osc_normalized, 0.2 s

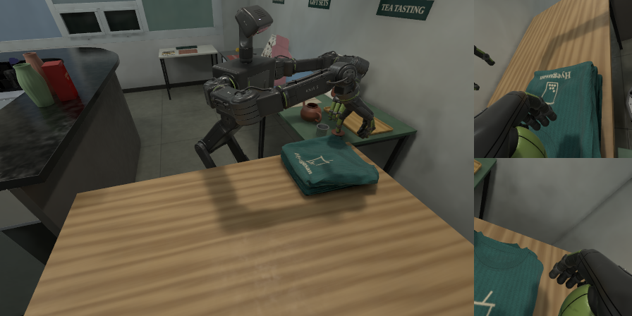R 559 -50 1077, -7 -4 -100, 79 60 -8, 60, tips 15 9 124, 21 85 125, 4 84 125, -13 85 121, -28 87 109. L 428 172 1010, 0 0 -100, -7 100 0, 60, tips 15 -9 124, 21 -85 125, 4 -84 125, -12 -85 122, -28 -87 109. Base. Camera 715 -798 1488, -54 56 -63, 73 68 -3

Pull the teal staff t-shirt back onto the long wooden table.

[0.102, 0.115, -0.164, 0.013, -0.026, 0.025, -0.26, 0.000, 0.000, 0.000, 0.000, 0.000, 0.000, 0.000, 0.000, 0.000, 0.000, 0.000, 0.000, 0.000, 0.000, 0.000, 0.028, -0.015, -0.108, 0.002, -0.004, -0.113, -0.26, 0.000, 0.000, 0.000, 0.000, 0.000, 0.000, 0.000, 0.000, 0.000, 0.000, 0.000, 0.000, 0.000, 0.000, 0.000, 0.000, 0.000, 0.000]
